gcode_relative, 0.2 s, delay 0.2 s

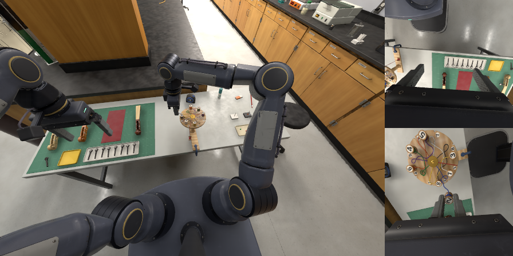R 463 -2 258, 0 0 -100, -99 17 0, 19. L 302 281 377, 0 0 -100, 0 100 0, 110. Camera 41 -11 731, 55 -9 -83, -16 -99 0

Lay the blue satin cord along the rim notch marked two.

T1 G91 G1 X-13.8 Y31.2 Z-18.8 A-0.1 B0.0 C9.9 S13.7
